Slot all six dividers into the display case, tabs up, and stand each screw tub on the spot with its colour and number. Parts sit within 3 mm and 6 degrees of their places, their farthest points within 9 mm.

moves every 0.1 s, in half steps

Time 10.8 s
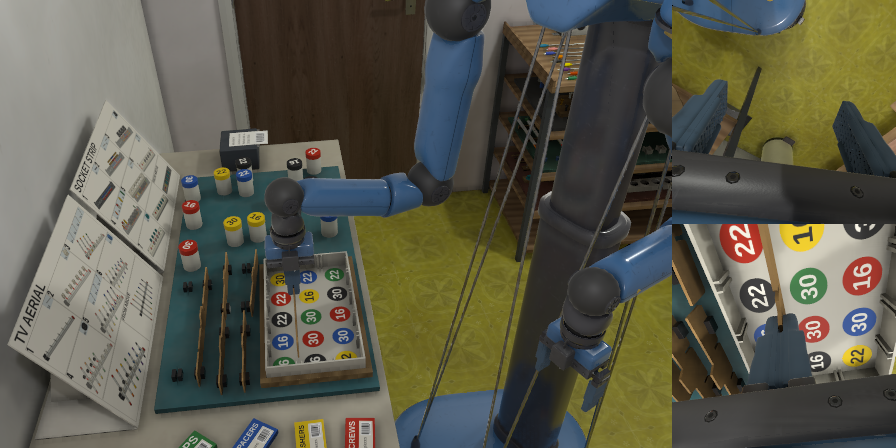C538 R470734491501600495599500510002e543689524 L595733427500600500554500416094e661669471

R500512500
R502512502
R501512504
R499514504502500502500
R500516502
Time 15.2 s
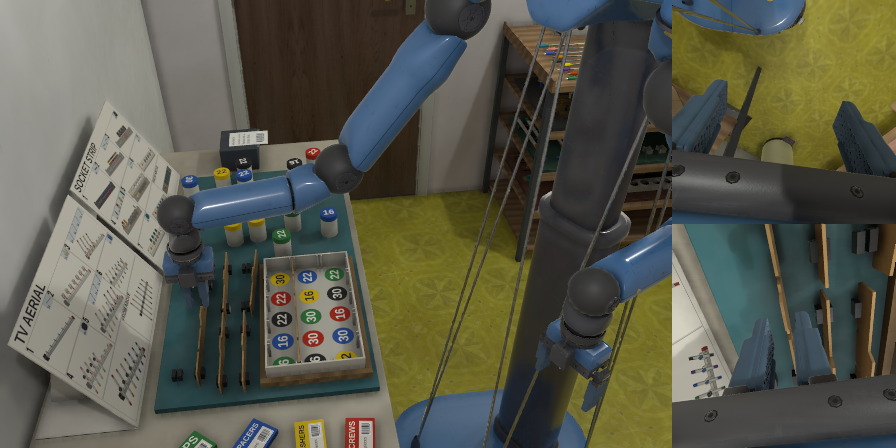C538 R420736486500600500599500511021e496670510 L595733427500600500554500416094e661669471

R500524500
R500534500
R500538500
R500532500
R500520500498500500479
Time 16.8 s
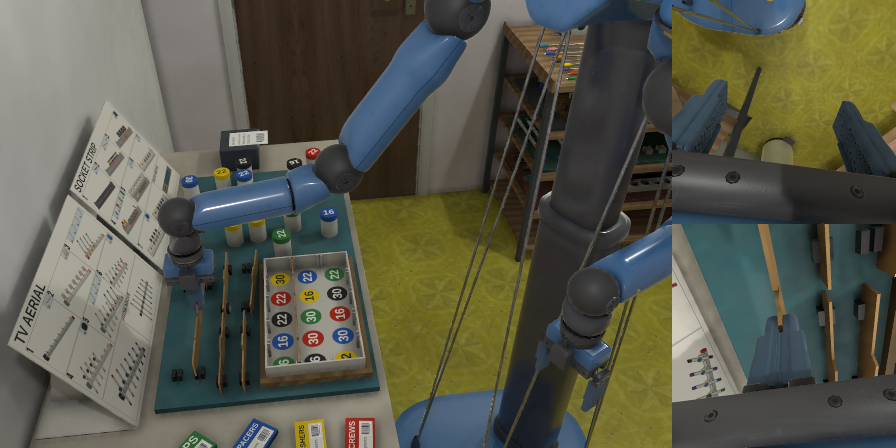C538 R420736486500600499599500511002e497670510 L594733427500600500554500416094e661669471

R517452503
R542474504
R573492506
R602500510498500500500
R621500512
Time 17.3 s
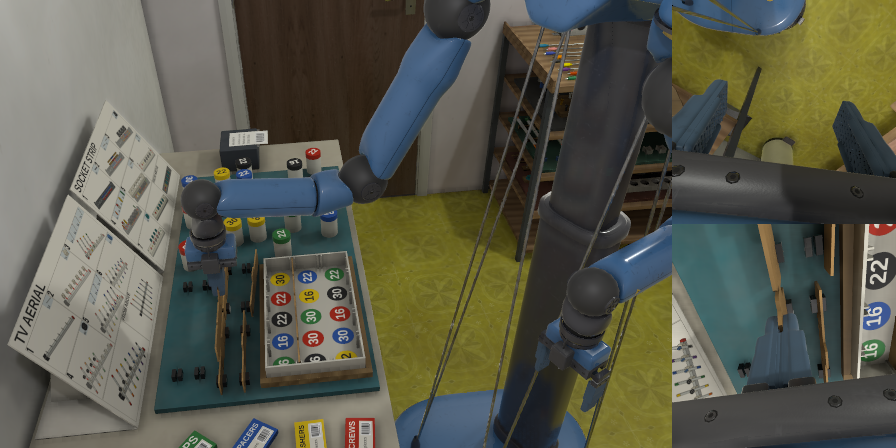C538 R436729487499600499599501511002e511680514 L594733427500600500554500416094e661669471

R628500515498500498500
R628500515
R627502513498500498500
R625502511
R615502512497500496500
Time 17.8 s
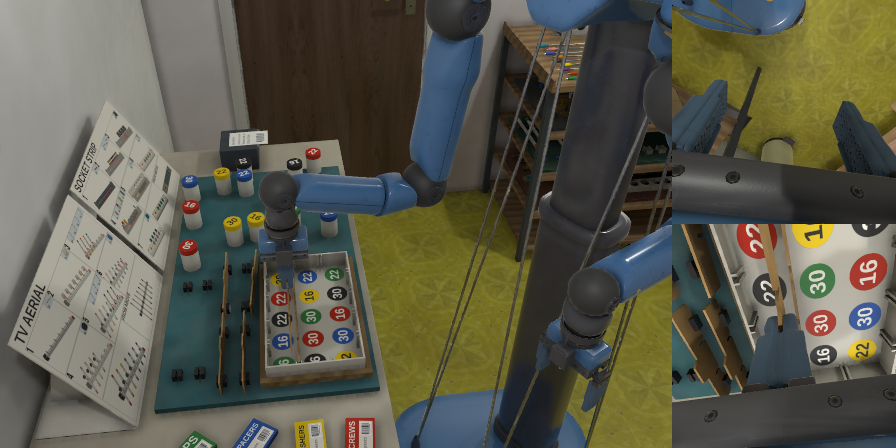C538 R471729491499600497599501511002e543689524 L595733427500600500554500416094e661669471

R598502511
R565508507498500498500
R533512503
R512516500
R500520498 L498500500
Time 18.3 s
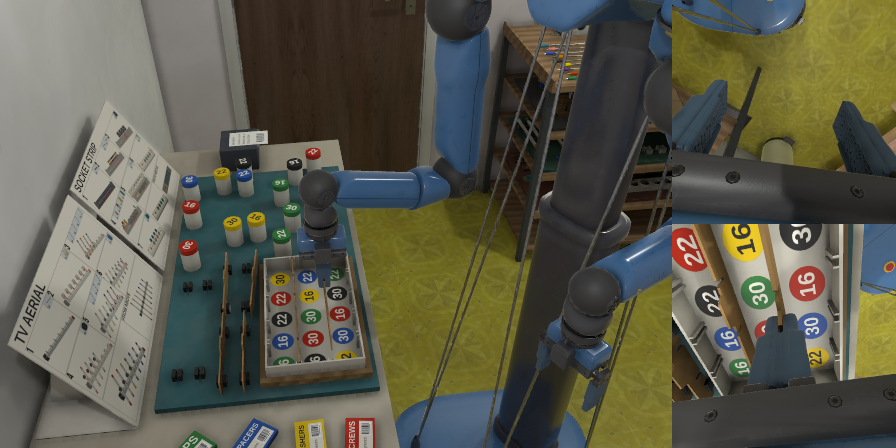C538 R487731493500600495599500511002e557689530 L595733427500600500554500416094e661669471

R498514500
hold
hold
hold
R500502500
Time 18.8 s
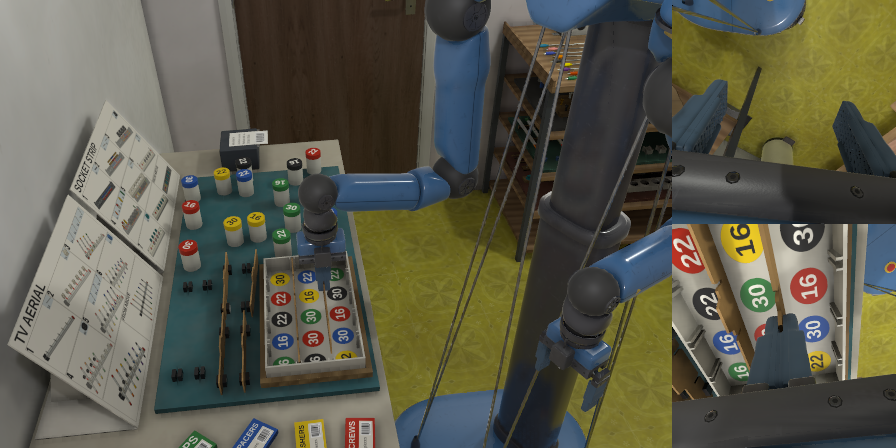C538 R486733493500600495599500511002e557689530 L595733427500600500554500416094e661669471

R500506500
R500510500
R500512500
R500510502
R501510504
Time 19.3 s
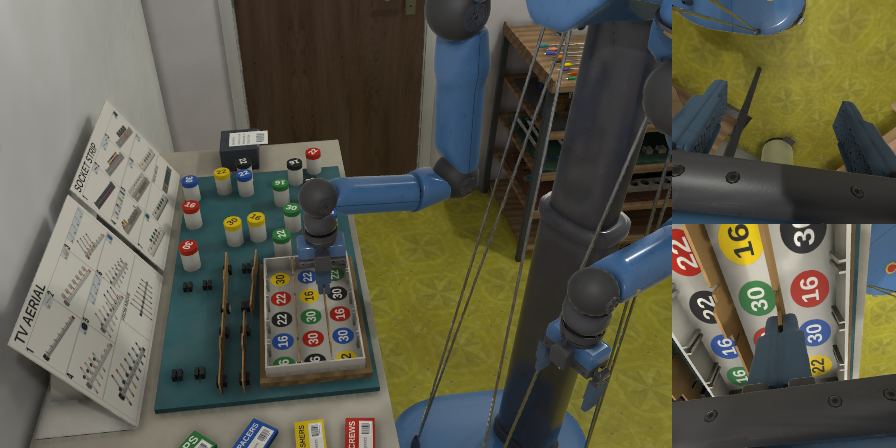C538 R486736493501600495599500511002e557689530 L594733427500600500554500416094e661669471

R501514504
R500516502502500502500
R500522500504500501500
R500526498506500501500
R500526498
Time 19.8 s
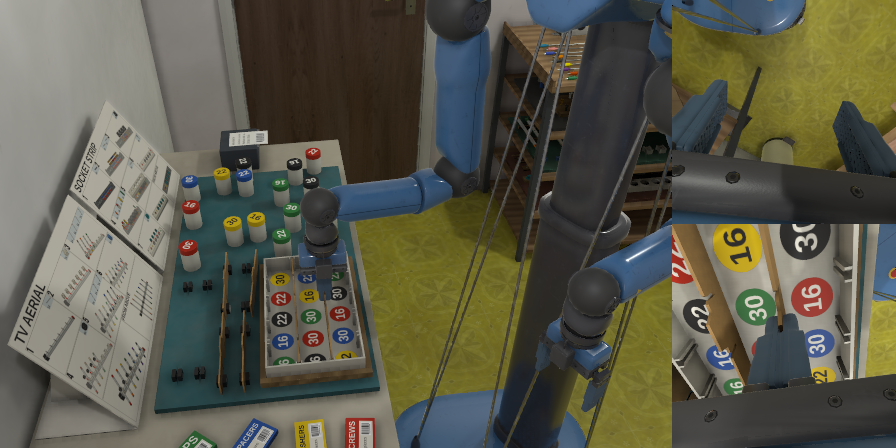C538 R486741493500600498599500510002e558689530 L595733427500600500554500416094e661669471

R500526500502500500500
R500520500
R500514500
R500508500
hold
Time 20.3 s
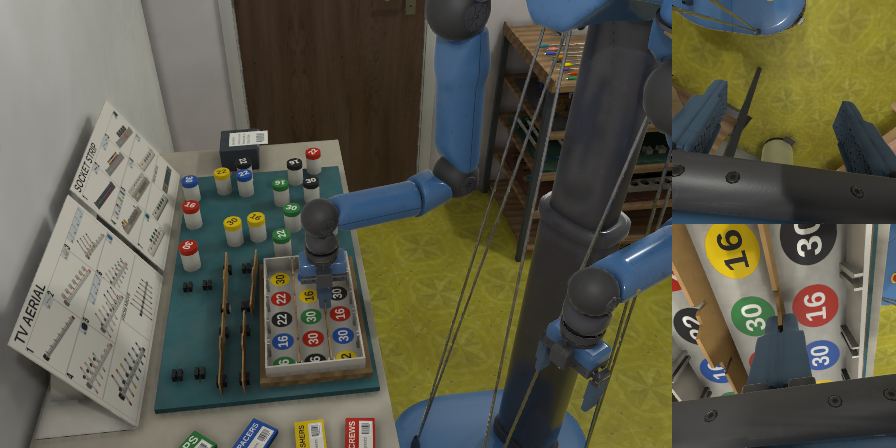C538 R486746493500600499599500510002e557689530 L595733427500600500554500416094e661669471

hold
R500502500500500500516
hold
hold
hold
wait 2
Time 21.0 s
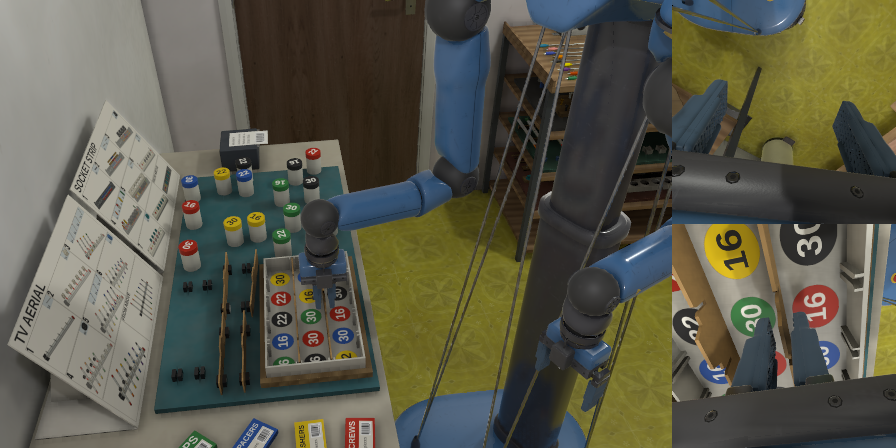C538 R486746493500600499599500510018e557689530 L594733427500600500554500416094e661669471

R500492500
R500480500
R500466500
R500452500
R487458505
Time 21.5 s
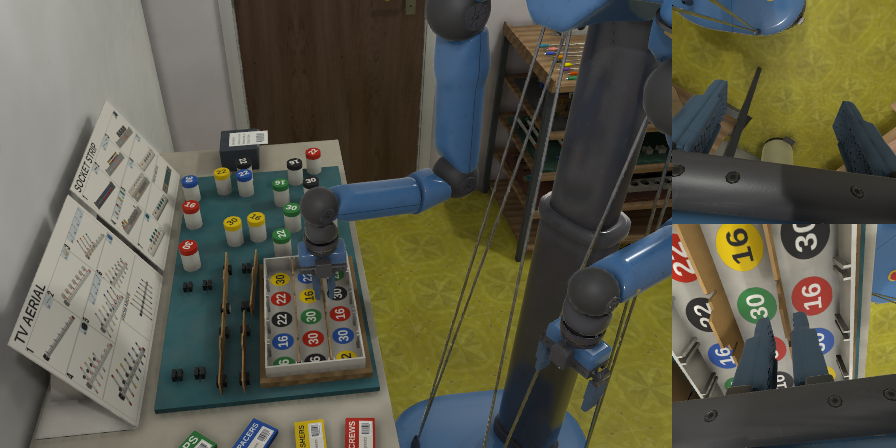C538 R486738493500600499599500511018e557689530 L595733427500600500554500416094e661669471

R468480513
R439496522500500500503
R409500533
R388500541
R380500545502500500500
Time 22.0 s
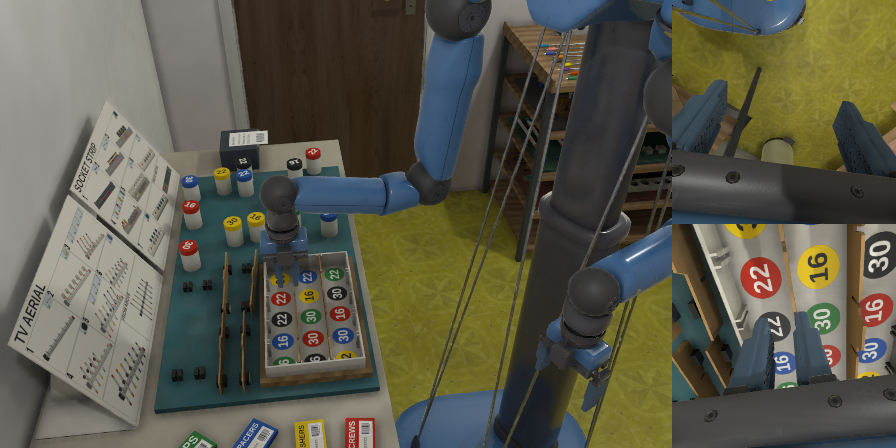C538 R467737500500600499599500510021e542689524 L595733427500600500554500416094e661669471

R379498545
R381498547
R388498543
R397498537
R424498528
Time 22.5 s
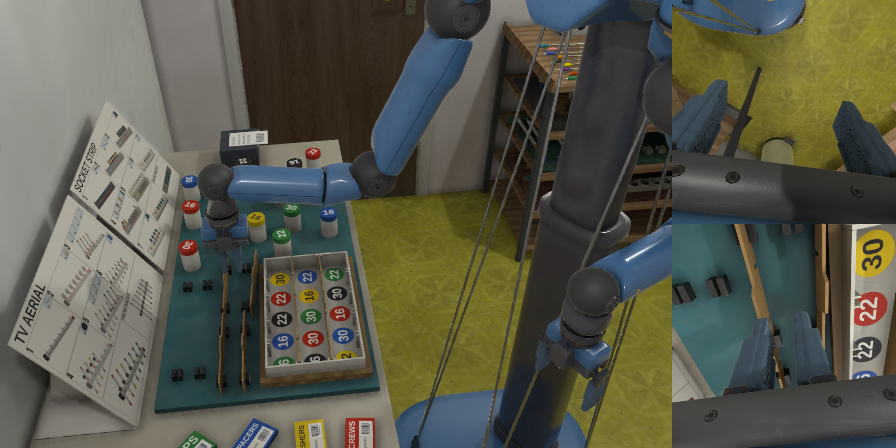C538 R433736513501600499599500510021e514682522 L594733427500600500554500416094e661669471

R456500517
R481500506
hold
hold
hold
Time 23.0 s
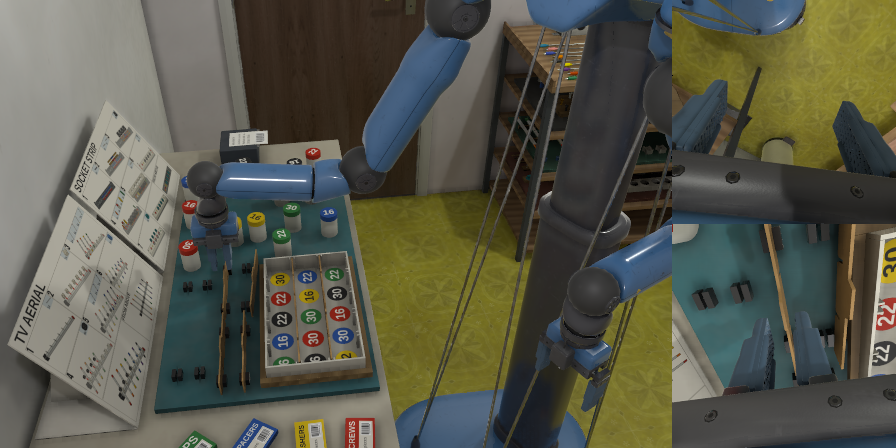C538 R429736514500600500599500510021e508679522 L595733427500600500554500416094e661669471

R500500500
R498506500
R500518500
R500528500
R502538500
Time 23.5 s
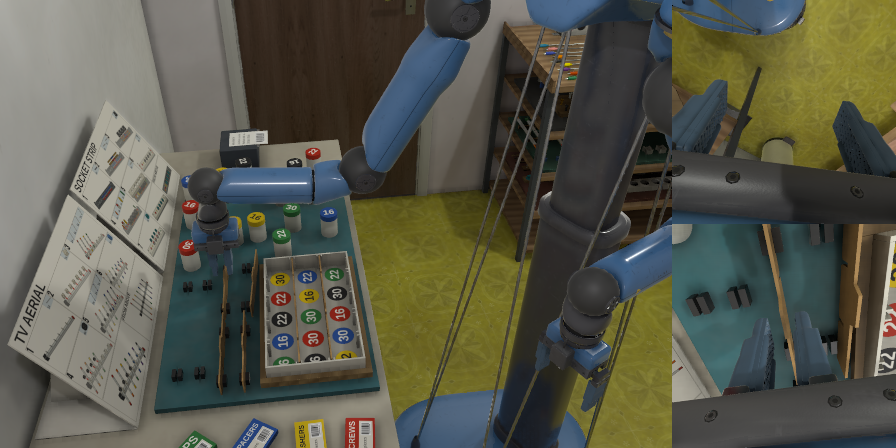C538 R429740515500600500599500510021e508679522 L594733427500600500554500416094e661669471

R500536500
R500526500
R500516500500500500479
R500510500
hold
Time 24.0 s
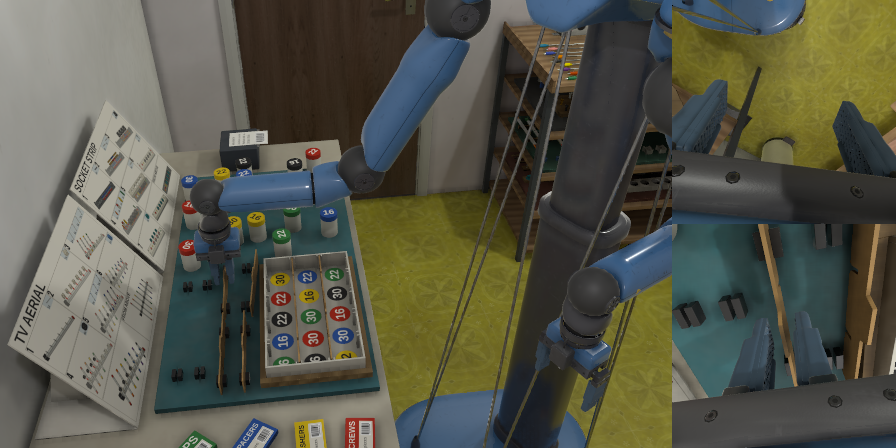C538 R429747514500600500599500510021e508679522 L594733427500600500554500416094e661669471

hold
hold
hold
hold
hold
R500488500
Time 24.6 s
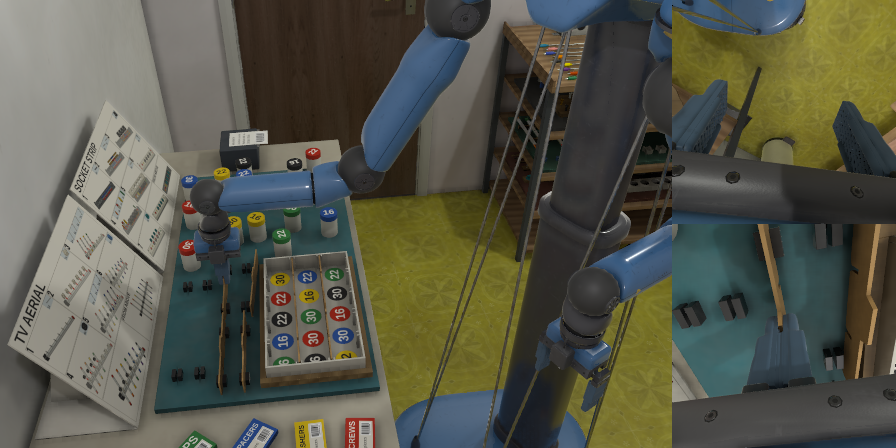C538 R429747514500600500599500510002e508679522 L594733427500600500554500416094e661669471

R500472500
R500444500
R502422500
R504424499500502500500
R510440500500508500500
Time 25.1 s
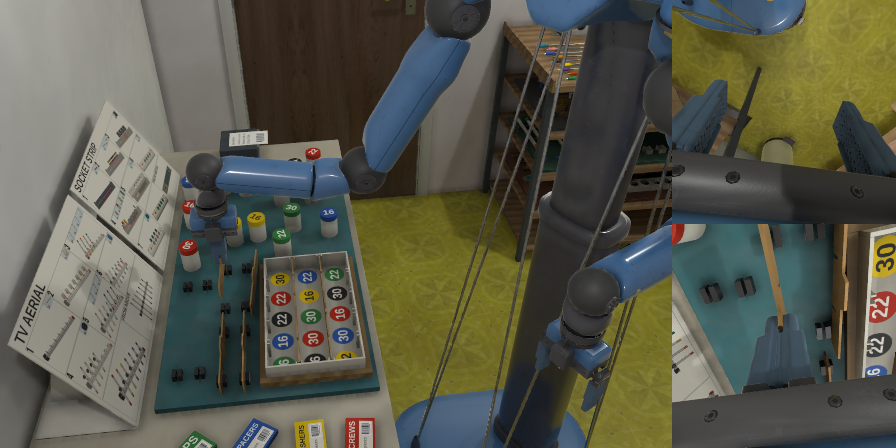C538 R429730514499600500600501509002e508679522 L595733427500600500554500416094e661669470

R527466501500524500500
R543490501500542500500
R560500502500556498500
R570500502500566498500
R574500501500570500500
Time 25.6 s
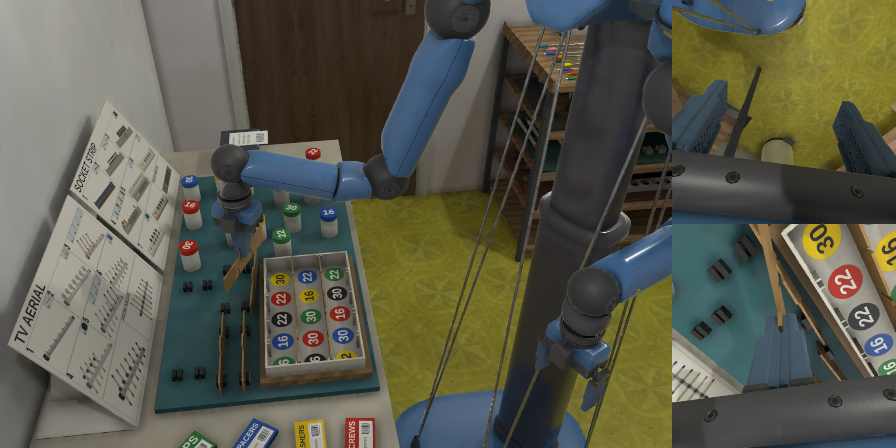C538 R444727515499600500592500461002e520684523 L594733427500600500554500416094e661669470

R576500503500572500500
R574500503500572498500
R574500501500570498500
R574500501500570500500
R572502502500570500500
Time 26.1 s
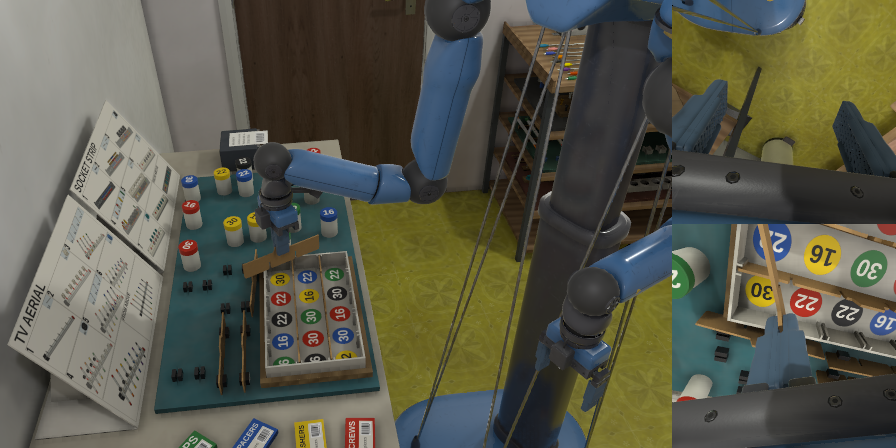C538 R465727516499600500546501411002e540689525 L594733427500600500554500416094e661669470

R566502501500564498500
R558504503500556498500
R537516503500538500500
R518530500500518500500
R506532499500506498500
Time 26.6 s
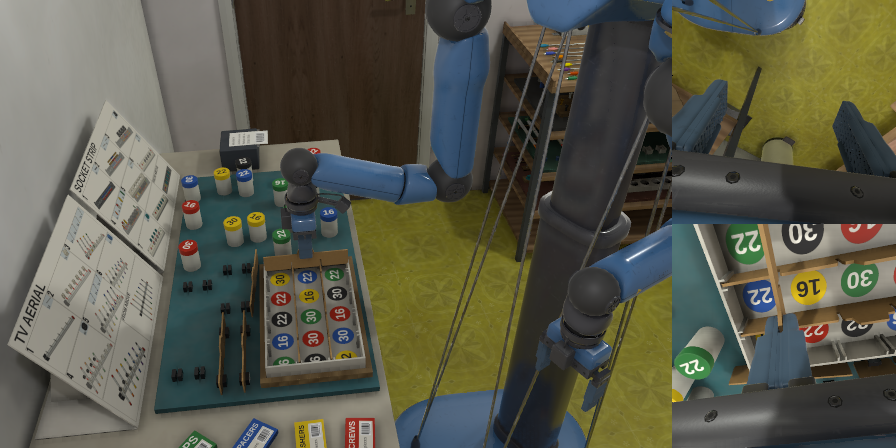C538 R476732516500600500511500401002e553689527 L595733427500600500554500416094e661669471

R500524500
hold
R500502500
hold
hold
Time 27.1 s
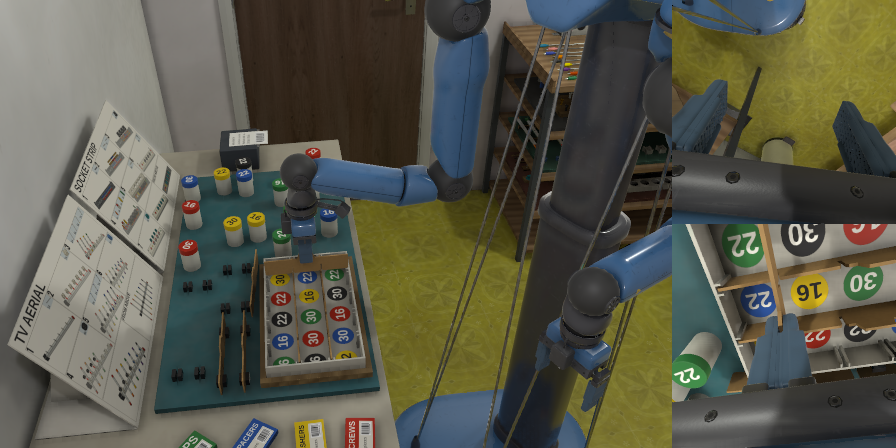C538 R476734516500600500511500401002e554689527 L595733427500600500554500416094e661669471

R500502500
R500506502
R500510502
R500514500
R500516500
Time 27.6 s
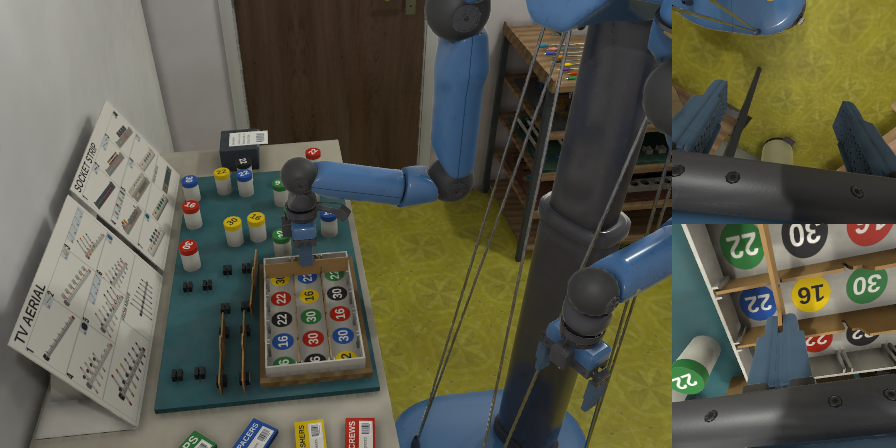C538 R476737516500600500511500401002e554689527 L594733427500600500554500416094e661669471

R500518500
R500522500
R502528500500500500500
R502530500
R502528500
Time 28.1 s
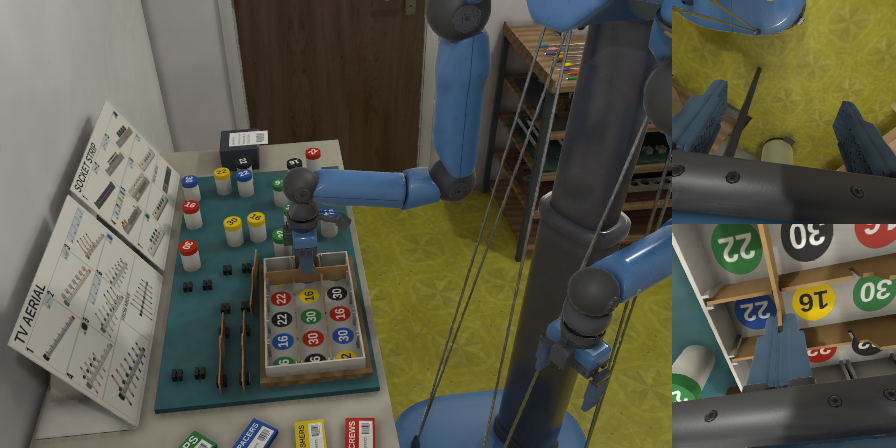C538 R476743516500600500511500401002e555689527 L595733427500600500554500416094e661669471

R500524500
R500520500
R502512500
hold
hold
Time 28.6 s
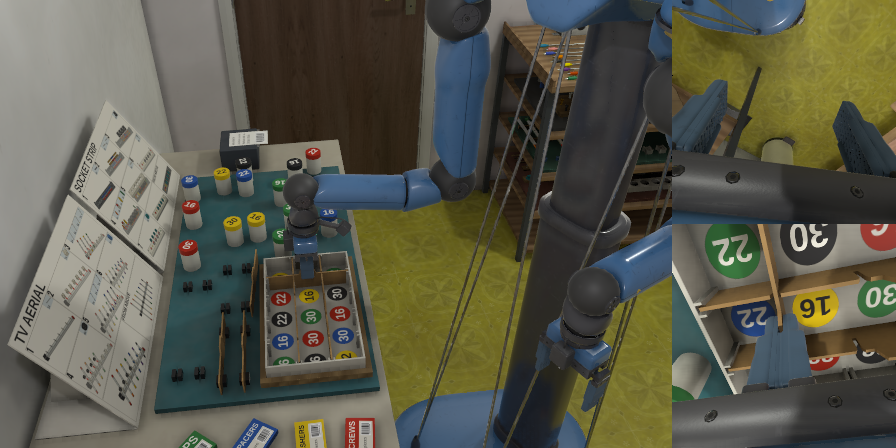C538 R476746516500600500511500401002e555689527 L595733427500600500554500416094e661669471

hold
R500500500
hold
hold
hold
R500500500500500500516
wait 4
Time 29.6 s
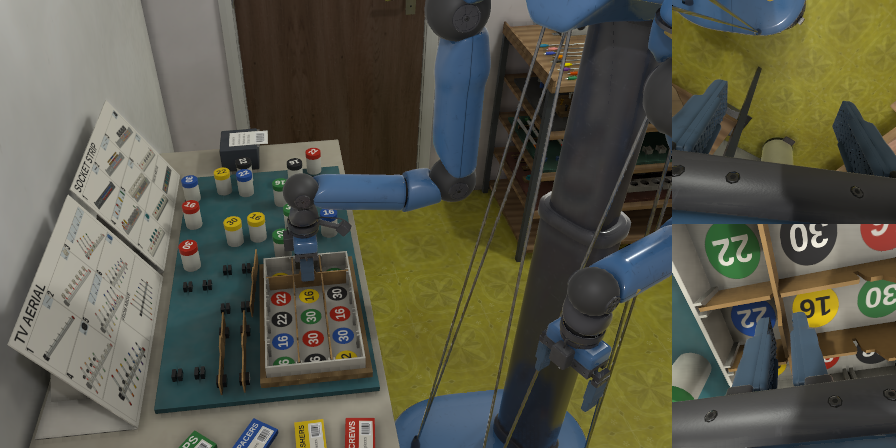C538 R476746516500600500511500401018e555689527 L595733427500600500554500416094e661669471

hold
R500496500
R500484500
R500472502
R498458502500498500500
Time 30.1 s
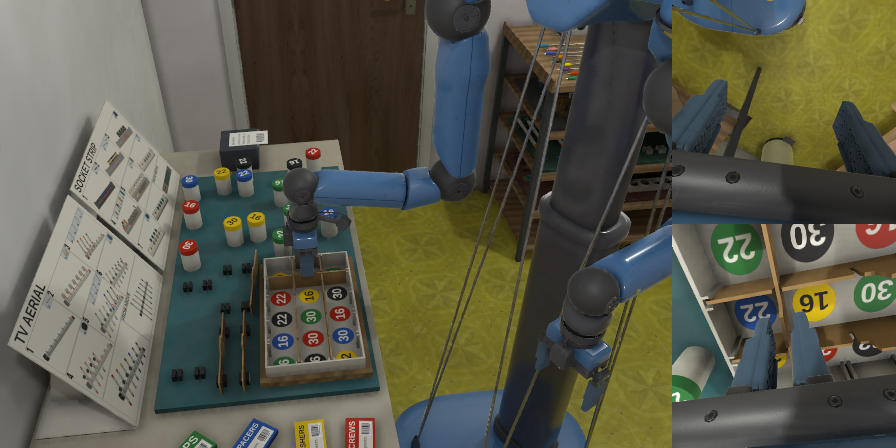C538 R476742516500600500511500401018e555689527 L595733427500600500554500416094e661669471

R492456500500490500503
R482472500500474500500
R469490500500456500500
R457498500500442500500
R451500502500434500503
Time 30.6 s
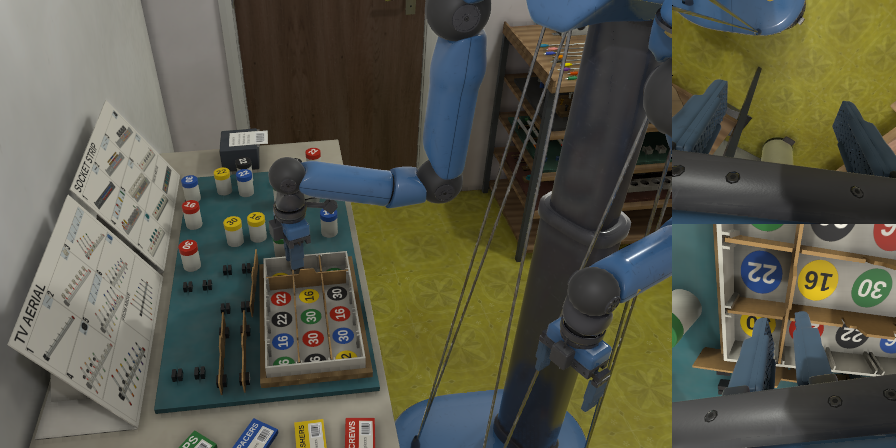C538 R468736516500600500547500412021e548689526 L595733427500600500554500416094e661669471

R449500502500432500500
R449500500502430500500
R451500500502430500500
R451500500500432500500
R451498502500430500500
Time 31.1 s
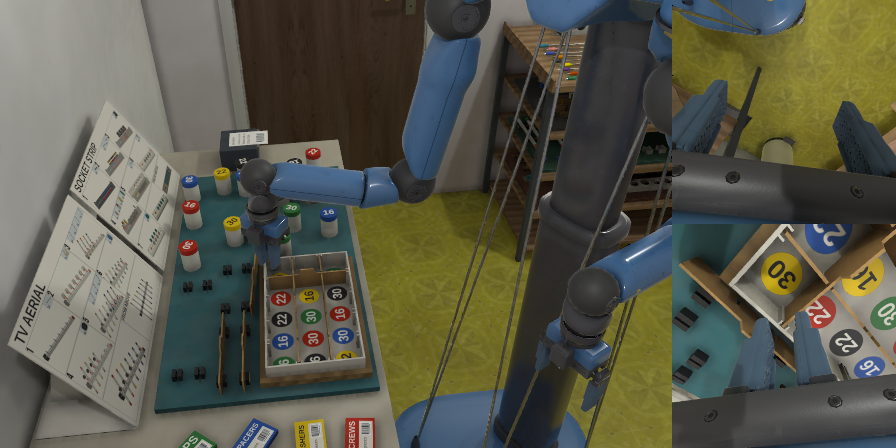C538 R454737516500600500592500460021e534688525 L595733427500600500554500416094e661669471

R453498501500434500500
R459500500500442500500
R467500500500452502500
R480498502500470502500
R492498502500488500500
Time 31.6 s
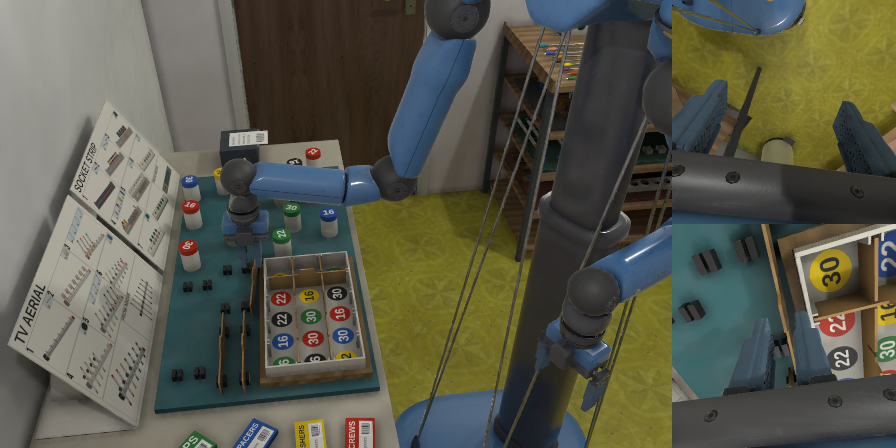C538 R445737517500600500600500503021e525686524 L594733427500600500554500416094e661669471

R498498500500496500500
hold
hold
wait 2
R502500498
hold
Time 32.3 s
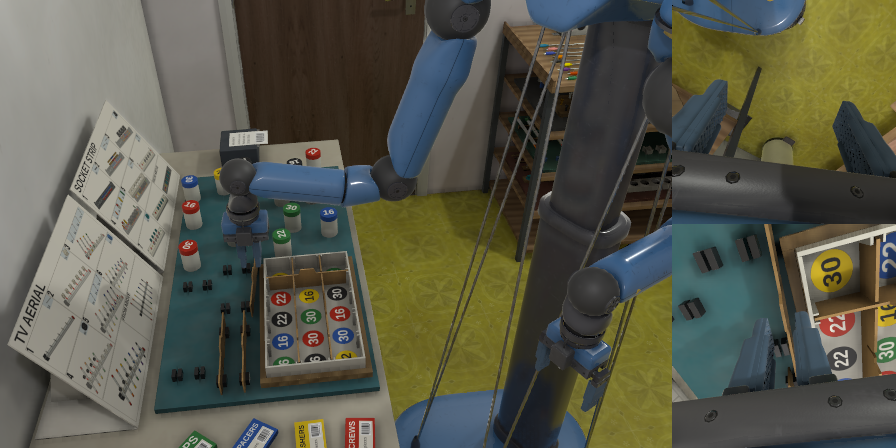C538 R445737516500600500600500504021e524686524 L594733427500600500554500416094e661669471

hold
R500500500
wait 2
R500508500
R500520498
R500532498
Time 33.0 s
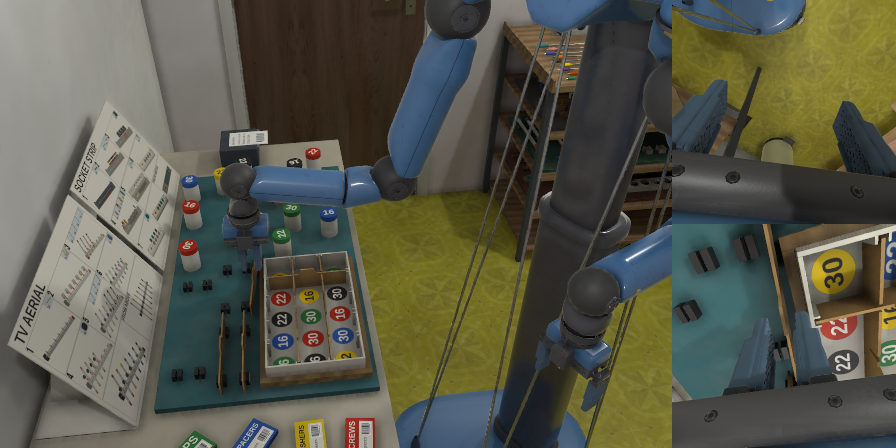C538 R445740516500600500600500504021e524686524 L595733427500600500554500416094e661669471

R500538500
R500534500
R500524500498500500479
R500514500
R500508500
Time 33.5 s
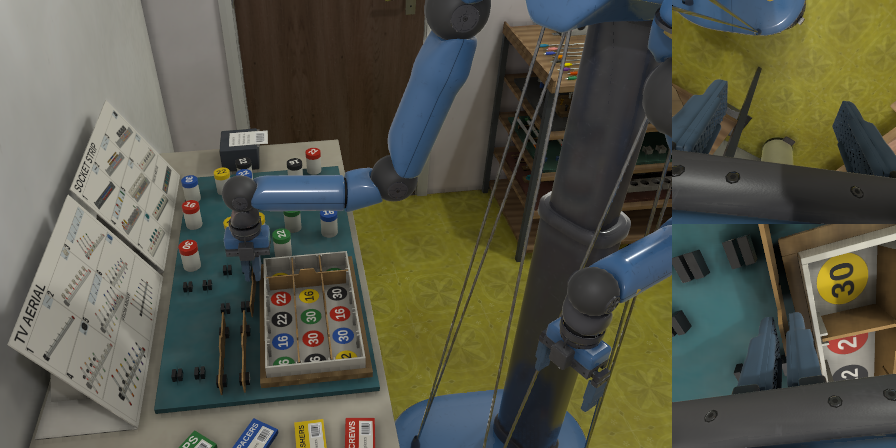C538 R445747516500600500600500504005e524686524 L594733427500600500554500416094e661669471

hold
hold
hold
hold
R500492500
R500478500
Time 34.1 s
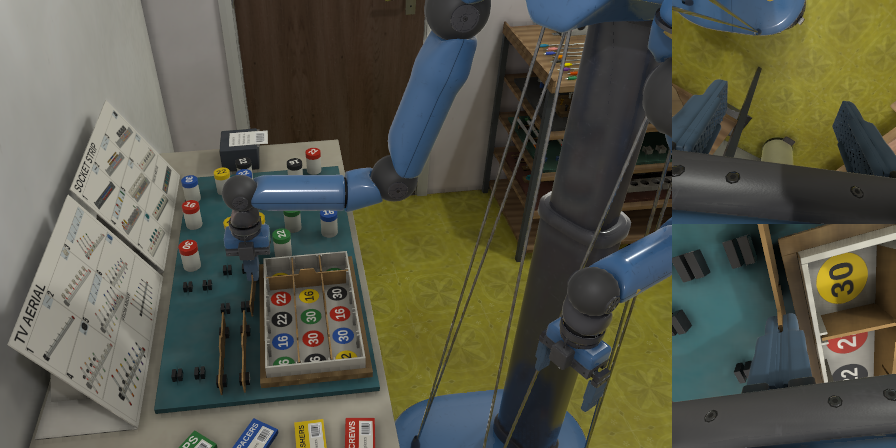C538 R445746516500600500600500504002e525686524 L594733427500600500554500416094e661669471

R500450500
R500430500
R502432500502504500500
R506444499502508500500
R517468493500520500500
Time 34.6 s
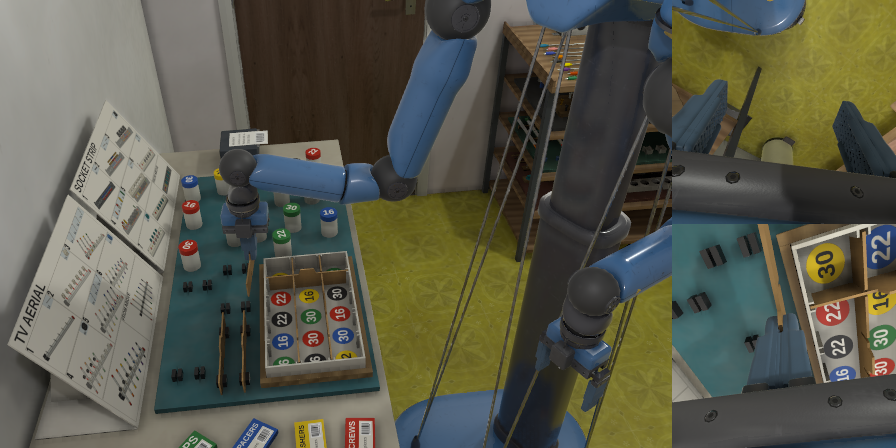C538 R446730516499600500600501499002e524686524 L595733427500600500554500416094e661669471

R528490486498536498500
R539498480500550498500
R546498476500560500500
R550500476500564500500
R550500476500566500500
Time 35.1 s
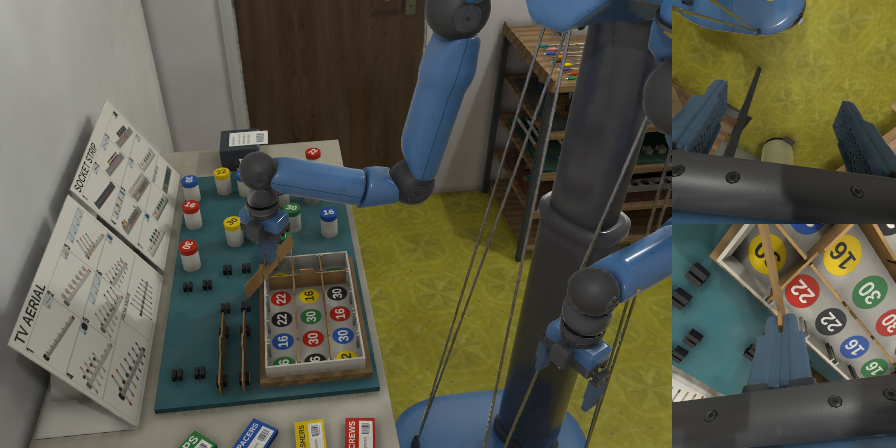C538 R458729510500600500585500448002e533688524 L595733427500600500554500416094e661669470

R548500476500566500500
R548502476498566500500
R550502476498568500500
R548500476498566498500
R546498476500562498500
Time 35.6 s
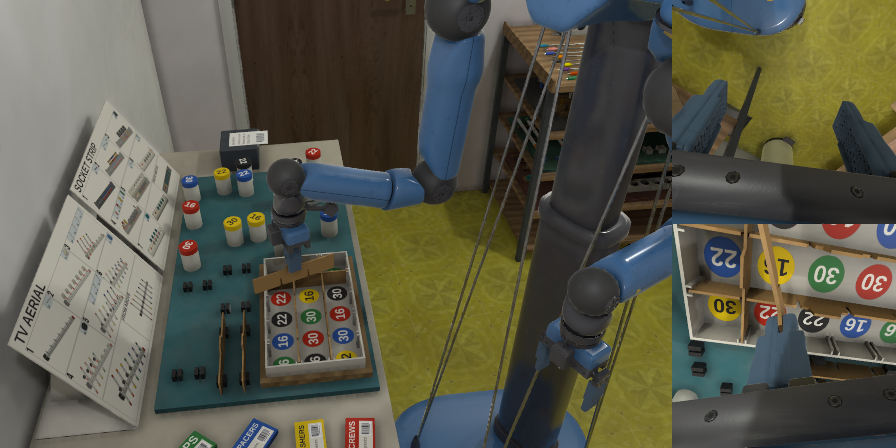C538 R471729503499600500538500407002e545689525 L595733427500600500554500416094e661669470

R543502479500556500500
R532512485500542500500
R518518490500526500500
R507520494498512500500
R502518500
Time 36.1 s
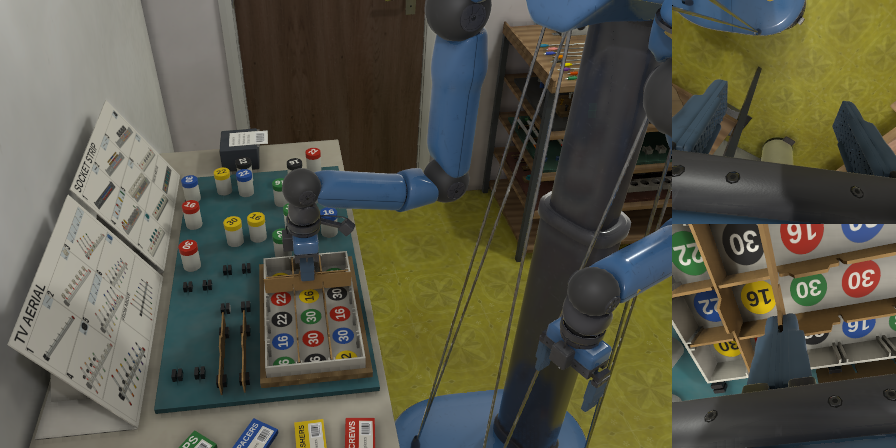C538 R477733500499600500510500401002e552689527 L595733427500600500554500416094e661669471

R500510502
R500504500
hold
hold
R500502500
R500506500502500500500
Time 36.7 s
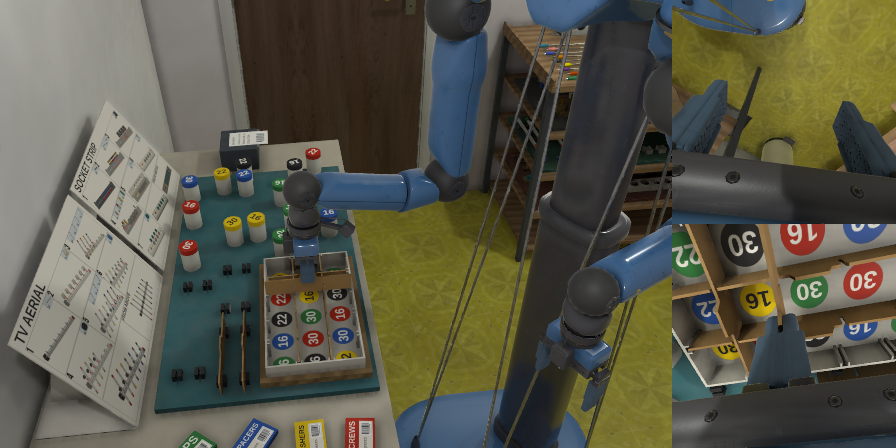C538 R477734500499600499511500401002e552689527 L595733427500600500554500416094e661669471

R500510500
R500512500
R500516500
R500518500
R500522500
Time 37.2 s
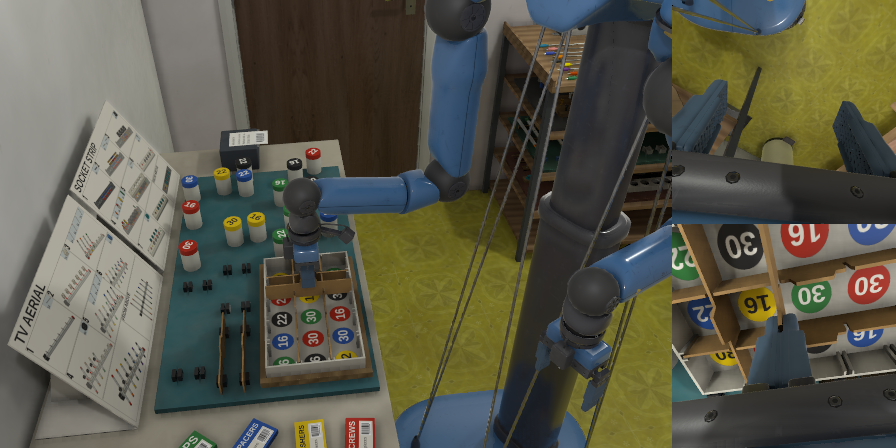C538 R477738500499600500511501401002e552689527 L595733427500600500554500416094e661669471

R500526500
R500528500
R500528500
R500524500
R500518500
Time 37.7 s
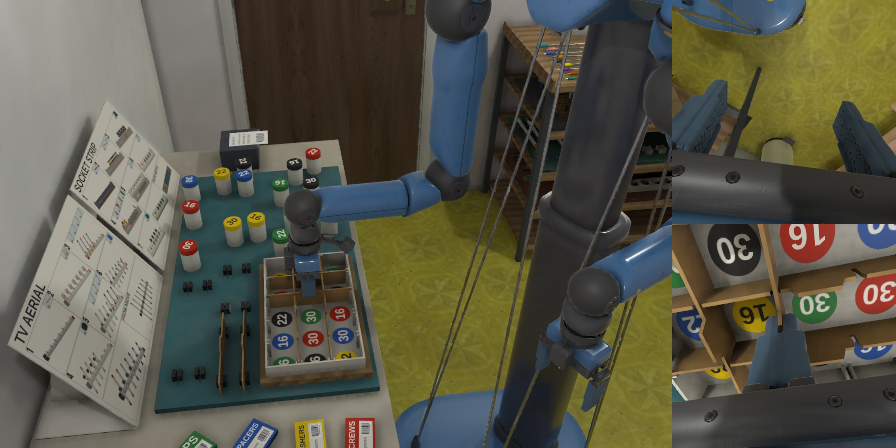C538 R477745500499600500511500401002e553689528 L595733427500600500554500416094e661669471

R500510500
hold
R500502500
hold
R500502500500500500516
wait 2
